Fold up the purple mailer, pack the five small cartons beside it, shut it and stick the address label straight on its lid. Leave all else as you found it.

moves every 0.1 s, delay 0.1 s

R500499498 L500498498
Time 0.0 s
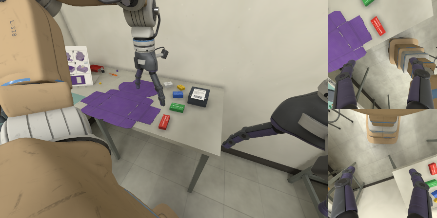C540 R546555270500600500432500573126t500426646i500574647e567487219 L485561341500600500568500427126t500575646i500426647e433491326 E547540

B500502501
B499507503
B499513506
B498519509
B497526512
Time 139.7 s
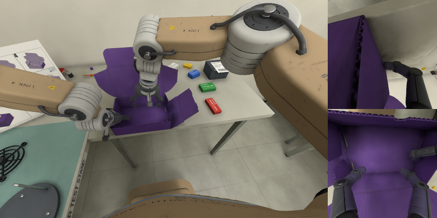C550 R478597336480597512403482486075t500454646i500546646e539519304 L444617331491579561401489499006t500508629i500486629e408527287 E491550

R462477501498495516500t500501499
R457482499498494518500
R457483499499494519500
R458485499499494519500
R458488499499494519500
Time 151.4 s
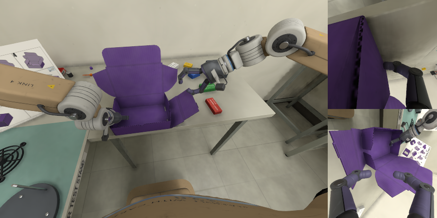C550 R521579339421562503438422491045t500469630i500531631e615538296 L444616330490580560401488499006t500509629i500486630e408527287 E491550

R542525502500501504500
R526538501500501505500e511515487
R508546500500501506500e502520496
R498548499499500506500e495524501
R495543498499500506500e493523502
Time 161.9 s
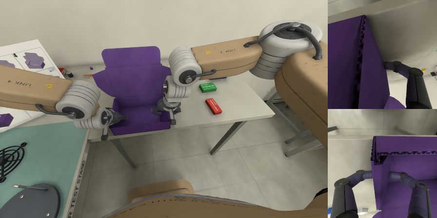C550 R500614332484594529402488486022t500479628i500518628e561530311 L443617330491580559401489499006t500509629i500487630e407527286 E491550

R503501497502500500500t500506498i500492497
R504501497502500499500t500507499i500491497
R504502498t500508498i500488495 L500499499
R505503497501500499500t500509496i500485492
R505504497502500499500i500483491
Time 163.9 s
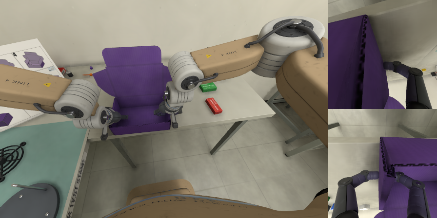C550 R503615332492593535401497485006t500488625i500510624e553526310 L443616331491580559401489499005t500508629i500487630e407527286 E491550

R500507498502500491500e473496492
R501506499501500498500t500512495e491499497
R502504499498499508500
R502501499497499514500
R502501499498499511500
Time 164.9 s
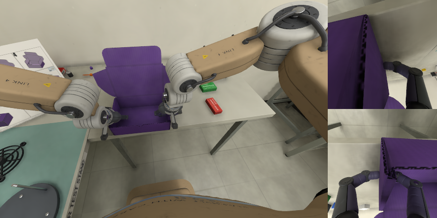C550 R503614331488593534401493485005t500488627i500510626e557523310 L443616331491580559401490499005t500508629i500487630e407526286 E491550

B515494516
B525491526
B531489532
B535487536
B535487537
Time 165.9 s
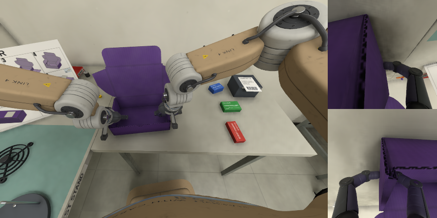C551 R503614331488593534401493485005t500488628i500510627e557523309 L443616330491581559401489499005t500508629i500487630e407526285 E491550

R501498498 L501498498500500500500
R507498498t500516490i500476485 L507498498500499500500t500487491i500522485
R514499499500499500500t500517489i500475483 L514498496t500484487i500527479
R518499499500498500500t500518488i500474482 L518499495501499501500t500483487
R517500499500498500500t500518487i500474481 L518499495500498501500t500482487i500528479
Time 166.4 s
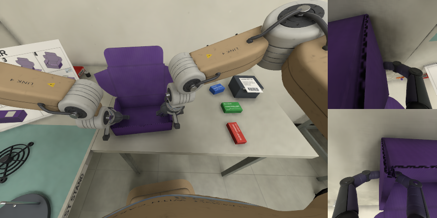C550 R507614331488593534401493484004t500489629i500510628e562523310 L447616329491581558401490498005t500508629i500487630e413526288 E491550

R517500499500498500500 L517499495i500528478
R516500498t500514490i500479486 L516499495501499500500t500486490i500523485
R510500498500499500500t500505497i500492496 L510499496t500495497i500509496
Rt500499500i500501500 Lt500501500i500499500
Rt500497500i500503500 Lt500504500i500497500
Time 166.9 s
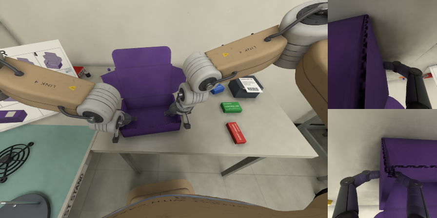C550 R513614331487593534402493482005t500489629i500510629e568522310 L454616328489580559401490496005t500508630i500487631e420527289 E491550

Rt500494500i500505500 L500499499t500506500i500495500
Rt500489502i500510501 Lt500513501i500490500
Rt500492501i500511502 Lt500510500i500490499
Ri500506502 Lt500506500i500497500
Rt500500499
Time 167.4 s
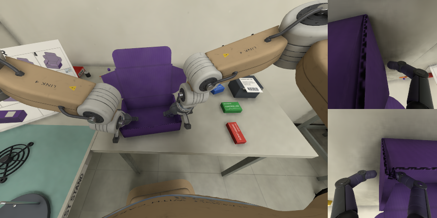C550 R513614330487593534402493482026t500478630i500521630e568523310 L454616328489580559401490496028t500521630i500477630e420527289 E491550

hold
Rt500501500 Li500502500
Li500501500
R500496499 L500495499e503495500
R500481499 L501479499e505476496
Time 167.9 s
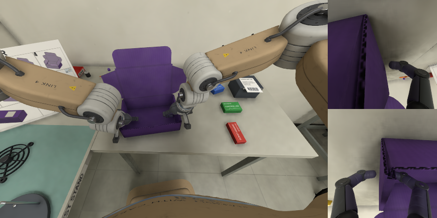C550 R513614330487593534402493482026t500479630i500521631e568522310 L454615328489580559401490496026t500522630i500479630e420526289 E491550

R500464499 L501461499e503461491
R500456499 L501452498e501453486
R500458498500498500500t500493500i500506500 L500454498499502500500t500506500i500494500e494460484
R505470498501488500500t500486504i500518509 L495466495497513501500t500513504i500482510e470474483
R511484498502477500500t500484512i500517513 L488481490495525501500t500516511i500483513e445492481
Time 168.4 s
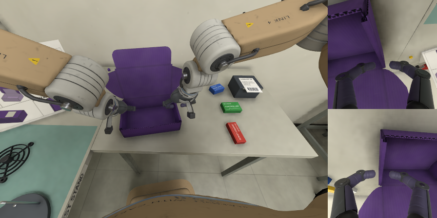C550 R514595330485593534404493474039t500472631i500528633e574510307 L453595327493581558401489504039t500528631i500473633e416506282 E491550

R513490498502471500500t500485513i500513511 L485489488495531501500t500515513i500487511e432501476
R514491497502470500500i500507506 L485490488495533501500i500492506
R514490497502471501500 L485489488495532501500i500496503
R515490497502471501500 L485489488494533500500
R515491497502471500500e529503489 L486489488494533500500
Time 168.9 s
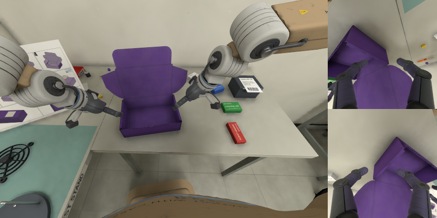C550 R521590329468592524430495428069t500457645i500543645e595512302 L446589320523586545420490559069t500542645i500457645e385508267 E491550

R515491497502470500500t500499500e524501489 L485489488495533501500t500501500
R515491498502470500500 L485489488495532501500
R515491498502470500500 L486489488494532501500
R514491497502471500500 L486490488494533501500
R514491497502471500500 L487491489495530501500e507491502
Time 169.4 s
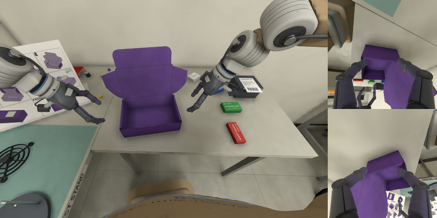C550 R529586328459591507478498402070t500456645i500543645e606513297 L439584314541590516468497595070t500544645i500457645e377510259 E491550

R514491497502471500500 L492494492497519501500
R514491497502472501500
R508494498501483500500
R503497499 L501499499
R500498499500499500500
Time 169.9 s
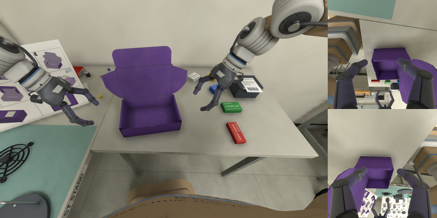C550 R534583327458591494515500401070t500456645i500543645e606511296 L437583312542591507485500599070t500544645i500457645e378507259 E491550

hold
hold
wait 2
L499499499
R500500499 L499500499
hold
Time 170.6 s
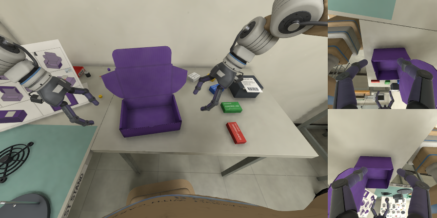C550 R534583327458590494515500401070t500456645i500543645e607511296 L437583312542591507485500599070t500544645i500457645e378508259 E491550

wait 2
Lt500502501i500499501
Lt500509503i500491502
Lt500517503i500480502
Lt500524501i500474501
Lt500521499i500478499
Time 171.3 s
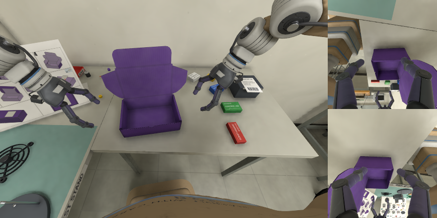C550 R534583327458590494515500401070t500456645i500543645e607511296 L437583312542591507485500599107t500562648i500438648e378508259 E491550

hold
Lt500505499i500496499
Lt500502499
hold
Rt500499501i500502501
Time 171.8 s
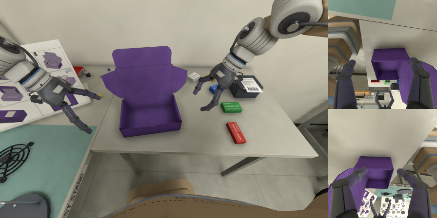C550 R534583327458590494515500401070t500456645i500543645e607511296 L437583312542591507485500599126t500575646i500426647e378508259 E491550

Rt500491503i500509503
Rt500480503i500520503
Rt500477502i500526501 Lt500499500
Rt500481499i500521499
Rt500489498
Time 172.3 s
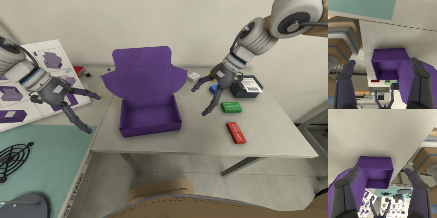C550 R534583327458590494515500401122t500431648i500570648e607511296 L437583312542591507485500599126t500574646i500426647e378508259 E491550

Rt500493498
Rt500497499
hold
R510500495500500498500t500512500i500489500
R528502488501501496500t500510503i500487504e516498488
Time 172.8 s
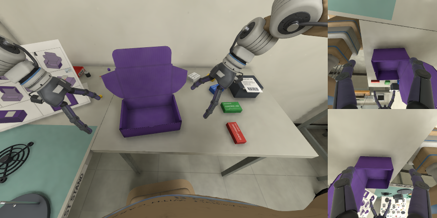C550 R535583326459591494515500401126t500428646i500571647e607511295 L437583312542591507485500599126t500574646i500426647e378508259 E491550

R542504483501502495500t500503500i500498500e526500480
R546505481500502495500t500501499i500499499e528504478
R547506482500502495500i500501498e525506478
R545505482500502494500t500502499i500499498
R546506481500502494500t500503501i500496501
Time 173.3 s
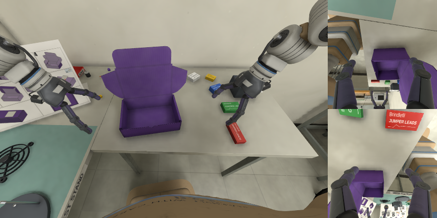C550 R559587318467594497511501401113t500435646i500564647e623514282 L437583312542591507485500599126t500574646i500426647e378508259 E491550

R545506482500502494500t500518502i500474502
R544505483500502494500t500501500i500499500
R540504484500502494500t500506500i500489500
R529503487500501495500t500492498i500512497
R514501494i500509498
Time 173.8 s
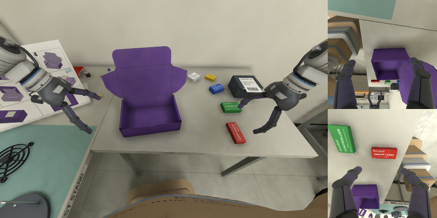C550 R581590310474597499508501400093t500443647i500553648e633522270 L437583312542591507485500599126t500574646i500426647e378508259 E491550

R503499498
hold
Rt500499500
hold
hold
hold
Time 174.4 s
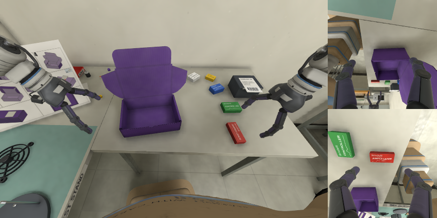C550 R582590309476597498508500400109t500437646i500562647e633522270 L437583312542591507485500599126t500574646i500426647e378508259 E491550

hold
R499498500
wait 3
R496518499t500499500i500501500
R492537499500499500500
R491543499e496508511
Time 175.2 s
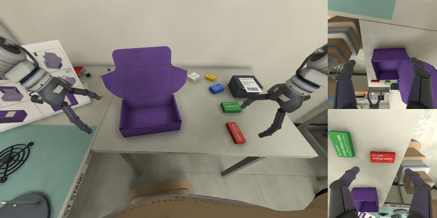C550 R580595310476597498508500400110t500436646i500563647e632524272 L437583312542591507485500599126t500574646i500426647e378508260 E491550

R491540498e496510511
R492533498e497513510
R494525498e497512508
R497513498e499508504
hold
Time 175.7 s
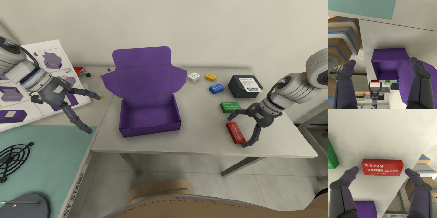C550 R577613309476597497509499400111t500436646i500563647e631528276 L437583312542591507485500599126t500574646i500426647e378508259 E491550

hold
Rt500507500i500494500
Rt500513500i500488500
Ri500488500
Rt500507500i500488500
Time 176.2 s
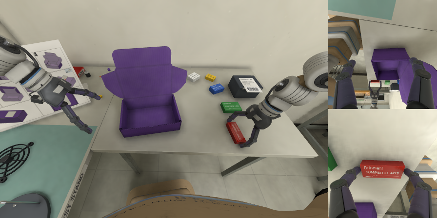C550 R577614309476597498509500400094t500445646i500555647e631529276 L437583312542591507485500599126t500574646i500426647e378508259 E491550

Rt500495501i500496501
Rt500502502i500487501
Rt500511501i500479500
Rt500516501i500479499
R500496499t500519500i500476498
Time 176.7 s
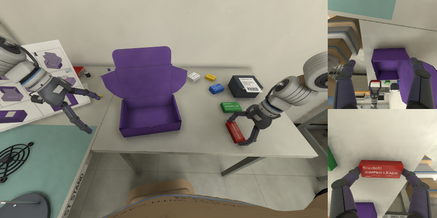C550 R577614309476597498509500400090t500444647i500550647e631529276 L437583312542591507485500599126t500574646i500426647e378508259 E491550

R502479500t500520499i500475497
R505460500t500519499
R506452499t500518499
R506453499
R503470499
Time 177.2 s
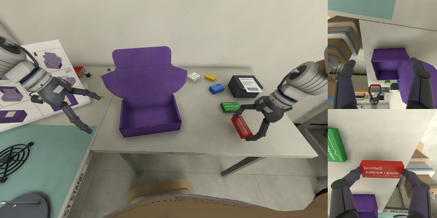C550 R579598310475597499509501400088t500446646i500551647e633525272 L437583312542591507485500599126t500574646i500426647e378508259 E491550

R501489499
hold
R499498499
R496497499 Lt500495500i500506500
R479491503 Lt500487500i500512500
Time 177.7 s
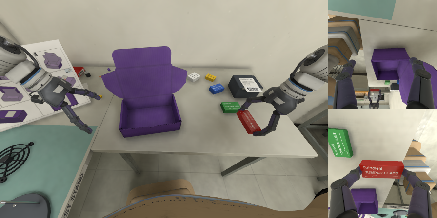C550 R579593310476597498509500400088t500446646i500551647e632524272 L437583312542591507485500599126t500574646i500426647e378508259 E491550

R461486506500499500500 Lt500488500i500511500
R451489508e471477532 Lt500491500i500511500
R447495509500499500500e466479534 Lt500494500i500511500
R446498509e462483534 Lt500495500i500511500
R447498508500499501500 Lt500495500i500511500
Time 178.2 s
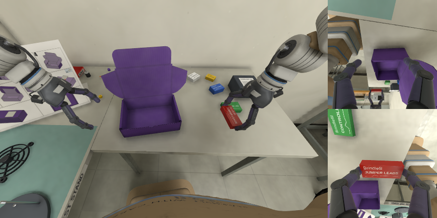C550 R557590314477597497510500401088t500446646i500551647e616513289 L437583312542591507485500599096t500558646i500445647e378508259 E491550

R447498509 Lt500494500i500511500
R446499509501499501500 Lt500493500i500511500
R446498509501499501500 Lt500492500i500511500
R446498509 Lt500492500i500511500
R447498510501499501500e449497516 Lt500492500i500512500
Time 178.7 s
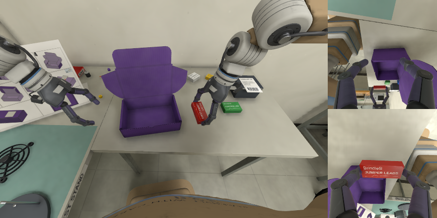C550 R528590319477597497512499401088t500446646i500551647e592510303 L437583312542591507485500599070t500547646i500461647e378508259 E491550

R447498510e448498512 Lt500492500i500512500
R447498510501499501500e447498508 Lt500491500i500511500
R447499509e447502505 Lt500488500i500506500
R448499510501499501500 Lt500488500i500504500
R450501509 Lt500495500i500503499
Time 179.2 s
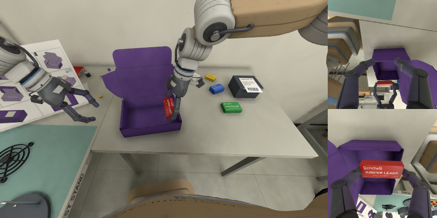C550 R499590324477597496514499401088t500446646i500551647e563509306 L437583312542591507485500599040t500532646i500476647e379508259 E491550

R457513507 Lt500493498i500513496
R468528505 Lt500495500i500500499
R482538503501500501500 Lt500493498i500507498
R493542501 Lt500499501i500494502
R498537500
